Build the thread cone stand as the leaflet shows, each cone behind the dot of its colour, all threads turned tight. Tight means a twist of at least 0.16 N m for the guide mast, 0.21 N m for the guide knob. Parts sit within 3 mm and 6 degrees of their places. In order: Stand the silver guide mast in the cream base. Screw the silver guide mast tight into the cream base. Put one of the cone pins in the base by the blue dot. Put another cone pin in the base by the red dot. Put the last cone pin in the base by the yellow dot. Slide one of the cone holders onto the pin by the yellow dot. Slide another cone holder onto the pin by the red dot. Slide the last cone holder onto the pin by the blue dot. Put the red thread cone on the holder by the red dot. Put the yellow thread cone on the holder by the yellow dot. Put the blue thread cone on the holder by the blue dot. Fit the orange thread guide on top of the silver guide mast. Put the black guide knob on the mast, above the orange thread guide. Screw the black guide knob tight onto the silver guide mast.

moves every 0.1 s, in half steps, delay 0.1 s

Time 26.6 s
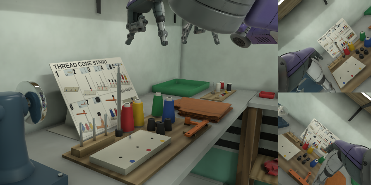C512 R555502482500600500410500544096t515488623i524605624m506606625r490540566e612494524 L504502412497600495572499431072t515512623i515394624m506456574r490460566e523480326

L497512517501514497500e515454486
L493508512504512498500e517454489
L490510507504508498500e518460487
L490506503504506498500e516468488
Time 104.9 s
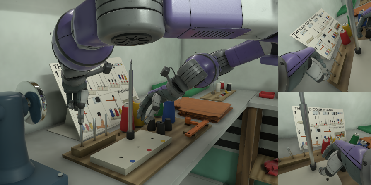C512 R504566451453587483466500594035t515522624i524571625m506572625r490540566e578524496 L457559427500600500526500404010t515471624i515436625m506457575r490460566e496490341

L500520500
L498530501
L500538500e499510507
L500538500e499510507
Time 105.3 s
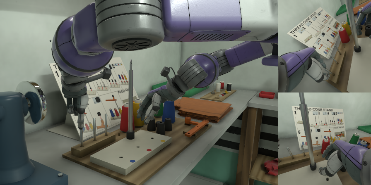C512 R504566451453587483466500594035t515522624i524571625m506572625r490540566e578524496 L457564427500600500526500403010t515471624i515436625m506457575r490460566e496493342

L500528500e500508504
L500518500e498508505
Le500502500
L500502500
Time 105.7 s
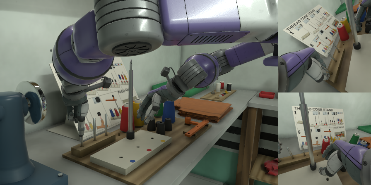C512 R504566451453587483466500594035t515522624i524571625m506572625r490540566e578524496 L457569427500600500526500403010t515471624i515436625m506457575r490460566e495494343

R500500500
Lt500498500i500503500
Lt500496500i500505500
Li500505500
Lt500496500i500505500
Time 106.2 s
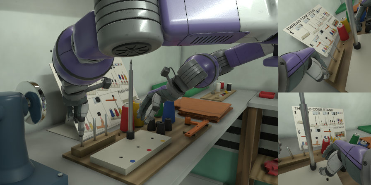C512 R504566451453587483466500594035t515522624i524571625m506572625r490540566e578524496 L457569427500600500526500403005t515468624i516440626m506457575r490460566e495494343

Lt500497500i500505500
Lt500497500i501506500
Lt500497501i501506500
Lt500501500i500502499
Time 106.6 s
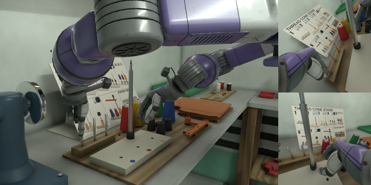C512 R505566451453587483466500594035t515522624i524571625m506572625r490540566e578524496 L457568427500600500526500403000t515466625i516445626m506457575r490460566e495494343

Lt501496498i501506497m500500498r500500498
Lt501494498m500500497r500500497
Lt501493498m500500497r500500497
Lt501494499i501504499m500500497r500500497
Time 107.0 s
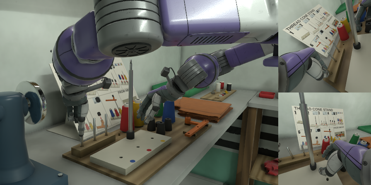C512 R504567451453587483466500594035t515522624i524571625m506572625r490540566e578524496 L457569427500600500526500403000t515465624i516446625m506456572r490460564e495494343

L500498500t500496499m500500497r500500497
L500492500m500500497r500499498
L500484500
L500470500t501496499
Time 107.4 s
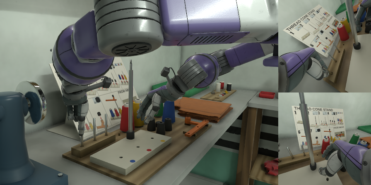C512 R504567451453587483466500594035t515522624i524571625m506572625r490540566e578524496 L457567427500600500526500403000t515464624i517447625m506456568r490459561e496493343

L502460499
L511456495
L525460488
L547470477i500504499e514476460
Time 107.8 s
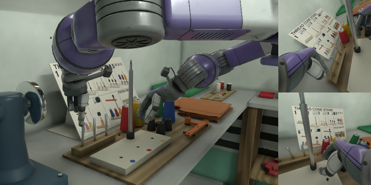C512 R504567451453587483466500594035t515522624i524571625m506572625r490540566e578524496 L459559426500600500526500403000t515462623i517448625m506456568r490459561e497490339

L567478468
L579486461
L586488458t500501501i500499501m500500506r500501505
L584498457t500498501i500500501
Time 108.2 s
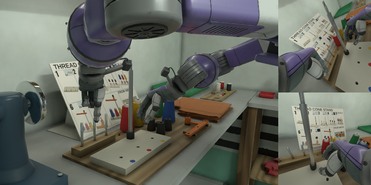C512 R504566451453587483466500594035t515522624i524571625m506572625r490540566e578524497 L474556419499600500526500403000t515462624i517449625m506457570r490459562e502488327

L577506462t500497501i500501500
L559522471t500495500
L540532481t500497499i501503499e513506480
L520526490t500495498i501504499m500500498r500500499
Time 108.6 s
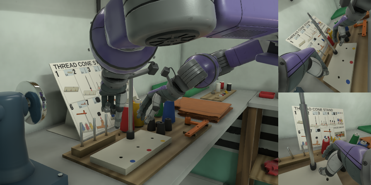C512 R505566451453587483466500594035t515522624i524571625m506572625r490540566e578524497 L486559412499600500526500403000t515461625i517449625m506456574r490460566e507490319

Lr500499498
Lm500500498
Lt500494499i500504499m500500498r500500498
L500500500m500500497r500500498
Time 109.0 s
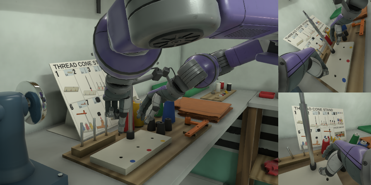C512 R505567451453587483466500594035t515522624i524571625m506572625r490540566e578524496 L487560412500600500526500403000t515461625i517449625m506456571r490459563e507490319

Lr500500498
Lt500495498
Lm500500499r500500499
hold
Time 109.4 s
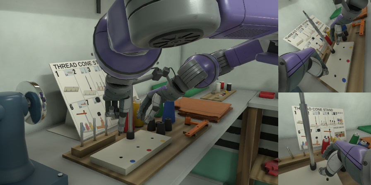C512 R505566451453587483466500594035t515522624i524571625m506572625r490540566e578524496 L487560412500600500526500403000t515460624i517449626m506456569r490459561e507490319

L498500501i501504498
L487496506t500499499i500500499m500500501
L473492513t500506500i499492501m500500503r500500503
L448486525t500511500i499487501m500500505r500501505
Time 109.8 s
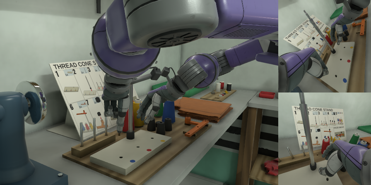C512 R505566451453587483466500594035t515522624i524571625m506572625r490540566e578524496 L485560413500600500526500403000t515461624i516446625m506456570r490459562e506489320

L427480538t500511500i499488500m500500502
L411474546t500506500m500500502r500500502
L409476546m500500502e466488568
L415490541e473492562
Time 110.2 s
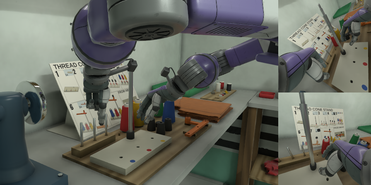C512 R504567451453587483466500594035t515522624i524571625m506572625r490540566e578524496 L469555421500600499526499403011t515471624i516435625m506456574r490460566e500487331

L426504536
L451520524
L471526514
L487516504501498502500
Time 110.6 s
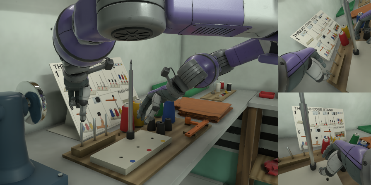C512 R504567451453587483466500594035t515522624i524571625m506572625r490540566e578524496 L458557427500600499526499403011t515471624i516435625m506456575r490460566e496488340

L496506500
hold
hold
hold
hold
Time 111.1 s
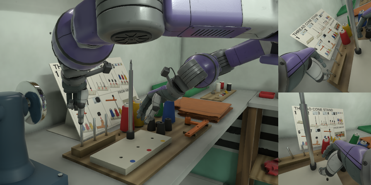C512 R504566451453587483466500594035t515522624i524571625m506572625r490540566e578524496 L457559427500600500527500404011t515471624i516435625m506456575r490460566e496489341

hold
L500504500
L501510502
L501522502
L501532502
L500538500
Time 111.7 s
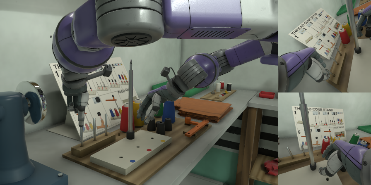C512 R505566451453587483466500594035t515522624i524571625m506572625r490540566e578524496 L457563427500600500527500404011t515471624i516435625m506456575r490460566e496491342

L500538500t500499500
L500526500
L500518500
hold
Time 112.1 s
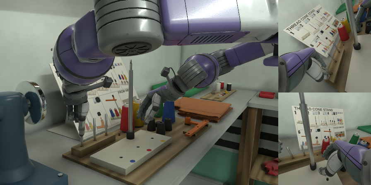C512 R504566451453587483466500594035t515522624i524571625m506572625r490540566e578524496 L457568427500600500527500404010t515471624i516435625m506456575r490460566e496494343

hold
hold
Lt500496500i500504500
hold
Lt500496500i500504500
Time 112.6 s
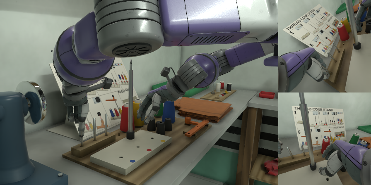C512 R504566451453587483466500594035t515522624i524571625m506572625r490540566e578524496 L457569427500600500527500404006t515468624i516437625m506456575r490460566e496494343

Lt500496500i500504500
Lt500496500i500504500
Lt500496500i500504500
Lt500496500i501504500
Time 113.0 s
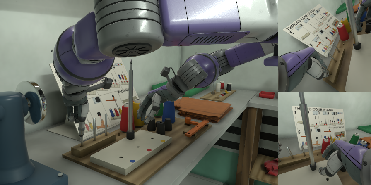C512 R504566451453587483466500594035t515522624i524571625m506572625r490540566e578524496 L457569427500600500527500404000t515463624i516442626m506456575r490460566e496494343

Lt500498500
Lt501497499i501504499m500500499r500500499
Lt501495498i501506498m500500497r500500497
Lt501493498i501507498
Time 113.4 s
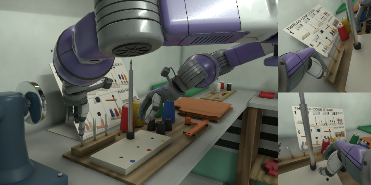C512 R505567451453587483466500594035t515522624i524571625m506572625r490540566e578524496 L457569427500600500527500404000t515463624i516443626m506456573r490460565e496494343

Lt500493498m500500497r500500497
Lm500500497r500500497
Lm500500497
Lm500500497r500499498
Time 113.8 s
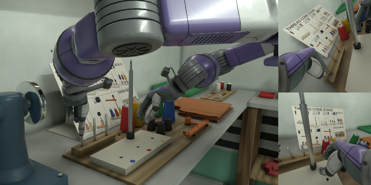C512 R505566451453587483466500594035t515522624i524571625m506572625r490540566e578524496 L457569427500600500527500404000t515462624i516443626m506456569r490460561e496494343

hold
hold
L500494500
L500484500
L500470500e500482496
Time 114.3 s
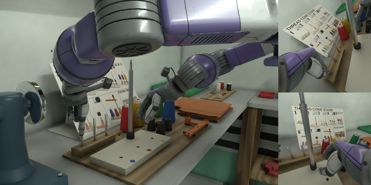C512 R504567451453587483466500594035t515522624i524571625m506572625r490540566e578524496 L457568427500600500527500404000t515462624i516443626m506456568r490459560e496494343

L502460499e501476493
L512456497
L522458491
L545470478
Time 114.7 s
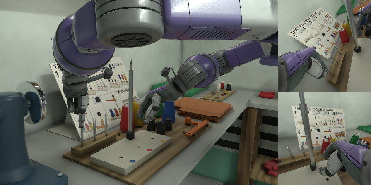C512 R504566451453587483466500594035t515522624i524571625m506572625r490540566e578524497 L458560427499600500527500404000t515462624i516443626m506456568r490459560e496489340

L564478467
L580484459
L586488458
L585496459t502494499m500500499r500499499e532500442
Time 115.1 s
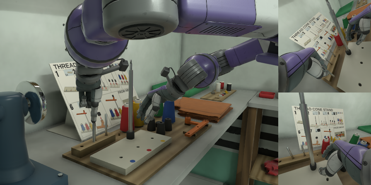C512 R504566451453587483466500594035t515522624i524571625m506572625r490540566e578524497 L472556420499600500527500404000t515462624i516443626m506456568r490459560e502488327

L577506462e531502449
L559522471
L540536481
L522532489
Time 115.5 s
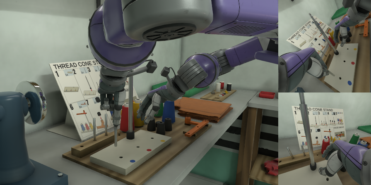C512 R505566451453587483466500594035t515522624i524571625m506572625r490540566e578524496 L486558413499600500527500404000t516462625i516443626m506456567r490458559e507489319

L509520496
L502510499
hold
hold
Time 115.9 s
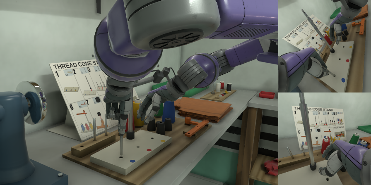C512 R505567451453587483466500594035t515522624i524571625m506572625r490540566e578524496 L488562412500600500527500404000t516462625i516443626m506456567r490458559e507490319

hold
hold
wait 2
L500500500502500499500
L500502500
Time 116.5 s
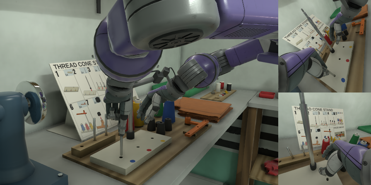C512 R504566451453587483466500594035t515522624i524571625m506572625r490540566e578524496 L488562412500600500527500404000t516462625i516443626m506456567r490458559e507490319

L497508499502500499500
L497512499
L499514498
L500514500
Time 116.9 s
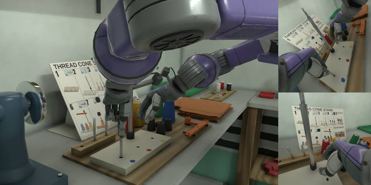C512 R504566451453587483466500594035t515522624i524571625m506572625r490540566e578524496 L488564412500600501527501404000t516462625i516443626m506456567r490458559e507491319

L500514500
L500514500
L500512500
L500508500
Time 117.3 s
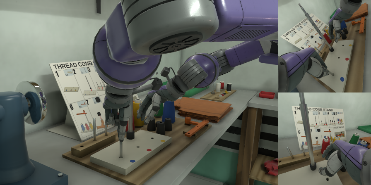C512 R504566451453587483466500594035t515522624i524571625m506572625r490540566e578524496 L488567412500600501527501404000t516462625i516443626m506456567r490458559e506492320

hold
hold
hold
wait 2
R504494503503490496500 Lt500497499i500503499
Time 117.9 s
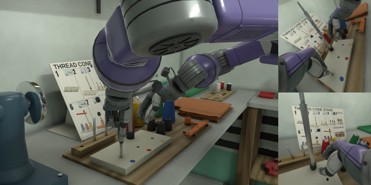C512 R504566451453587483466500594035t515522624i524571625m506572625r490540566e578524496 L488567412500600501527501404000t516462625i516443626m506456567r490458559e506492320

R508488507505478493500 Lt500499500i500501500
R515476517509462487500 Lt500501500i500499500
R521468521514448482500 L501498502t500502500i500498500
R525460524517438481500e540430559 L500488500t500502500i500498500
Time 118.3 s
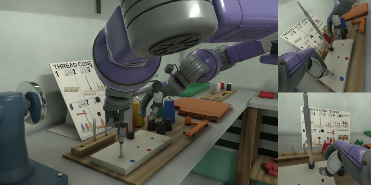C512 R508562453465591479444498583035t515522624i524571625m506572625r490540566e583517504 L488567412500600501527501404000t516464625i516442626m506456567r490458559e506492320

R525460524516432479500e541424553 L499472503t500503500i500497500
R527458523519430480500e543424548 L491452509t500507499i499493499m500500502r500501503
R526460521521432483500e542432535 L482438522i499495499m500499503r500501505e490476512
R528460520525432488500e541436529 L465438542m500499504r500501505e477470536
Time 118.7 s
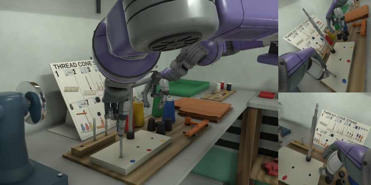C512 R514555457488597480412498548035t515522624i523571625m506572625r490540566e591502513 L486559414500600501527501404009t515470624i516436625m506456569r490459562e506490320

R527458523527432491500e541438525 L449444560m500499503r500501504e466468559
R528464520525436492500e536446518 L439470572
R524466517523442493500 L435492576m500500502
R520474513518454496500 L436522574498500501500
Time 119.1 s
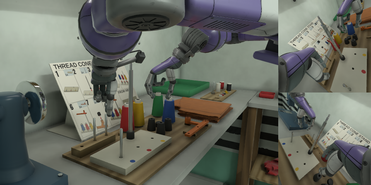C512 R520547462498600495400498504035t515522624i523572625m506572625r490540566e598491517 L475552427501600501526501404011t515471624i515435625m507455572r490460566e499485334

R512484507512470497500 L442540568
R506494504 L459538549m500501501
R501498502502496499500 L473526531
R500500500 L486512513m500501501
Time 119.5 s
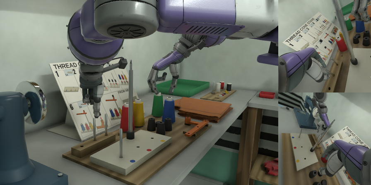C512 R521545463500600500400500491035t515522624i523572625m506572625r490540566e600488518 L465558438501600500526500404011t515471624i515435625m507456573r490460566e494488348

hold
L499502498
hold
hold
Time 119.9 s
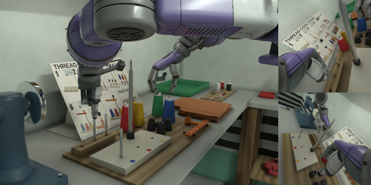C512 R521545463500600500400500491035t515522624i523572625m506572625r490540566e600488518 L465559439500600500526500404010t515471624i515435625m507457574r490460566e494489348

hold
hold
hold
hold
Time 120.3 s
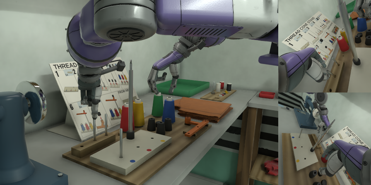C512 R521545463500600500400500491035t515522624i524572625m506572625r490540566e600488518 L465559439500600500527500404010t515471624i515435625m507457574r490460566e494489348

L500504500
L500510500
L500522500
L499530498e499504507
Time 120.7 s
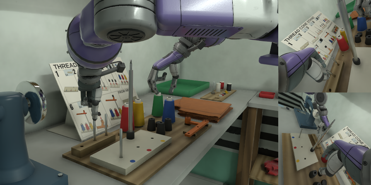C512 R521545463500600500400500491035t515522624i524572625m506572625r490540566e600488518 L465561438500600500527500404010t515471624i515435625m507457574r490460566e494490349

L499538498e498508510
L500536500
L502530499
L498514501
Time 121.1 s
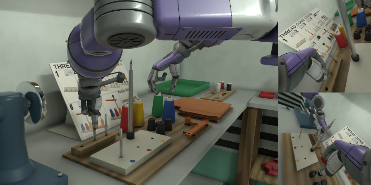C512 R521545463500600500400500491035t515522624i524572625m506572625r490540566e600488518 L465568438500600500526500404010t515471624i515435625m507457574r490460566e494492350

L500506500
hold
hold
Lt500498500i500502500
Lt500496500i500504500
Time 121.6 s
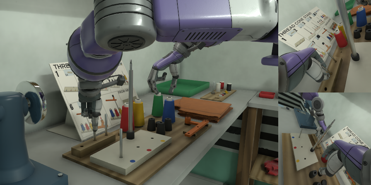C512 R521545463500600500400500491035t515522624i523572625m506572625r490540566e600488518 L465569438500600500526500404010t515471624i515436625m507457574r490460566e494492350

Li500504500
Lt499497500i500504500
Lt499497500i500504500
Lt500497500i501505500
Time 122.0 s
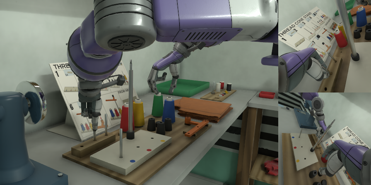C512 R521545463500600500400500491035t515522624i523572625m506572625r490540566e600488518 L465569438500600500527500404003t515467624i516441625m507457574r490460566e494492350

Lt500497500i500505500
Lt500496500i500505500
Lt500500501i500501500
Lt501497499i501505498m500500499r500500499
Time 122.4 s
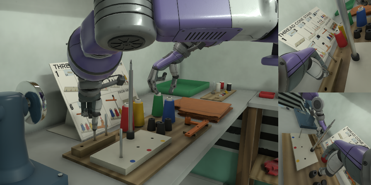C512 R521545463500600500400500491035t515522624i523572625m506572625r490540566e600488518 L465568438500600500527500404000t515465625i516444626m507457574r490460566e494492350

Lt501495498i501506498m500500497r500500497
Lt501492498i501507498
L500498500m500500497r500500497
L500492500t500493498m500500497r500500497
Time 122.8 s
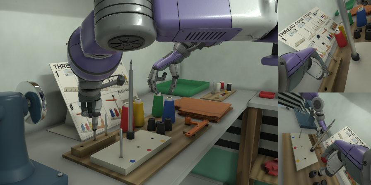C512 R521545463500600500400500491035t515522624i523572625m506572625r490540566e600488518 L465568438500600500527500404000t515464625i516445626m507457571r490460563e494492350

L500484500t500494498m500500497
L500468500
L502458499m500499498r500499498
L513454494
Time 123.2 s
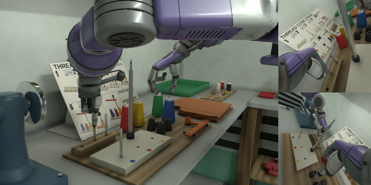C512 R521545463500600500400500491035t515522624i523572625m506572625r490540566e600488518 L465563438500600500527500404000t515464624i516445626m507456567r490459560e494490349

L529460486
L552470470
L574480460e517482447
L586488458e519486444
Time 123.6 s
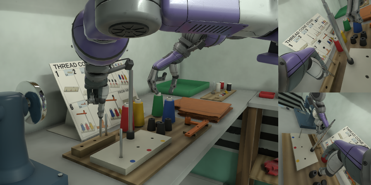C512 R521545463500600500400500491035t515522624i524572625m506572625r490540566e600488518 L475556433500600500527500404000t515464624i516445626m507455567r490459559e497486340

L591490467
L594498483
L585502501
L569522509
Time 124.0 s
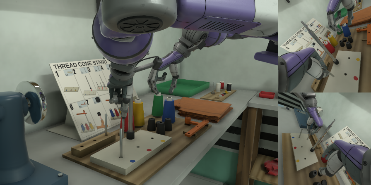C512 R521545463500600500400500491035t515522624i523572625m506572625r490540566e600488518 L493555429500600500527500404000t515464624i516445626m507455567r490459559e499486333

L550534507
L528534502
L513524498
hold
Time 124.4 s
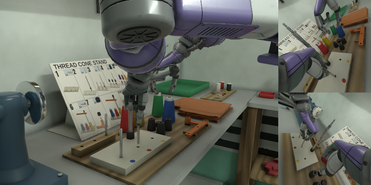C512 R521545463500600500400500491035t515522624i523572625m506572625r490540566e600488518 L500562429500600500527500404000t515464624i516445626m507455567r490459559e498490335

hold
hold
hold
hold
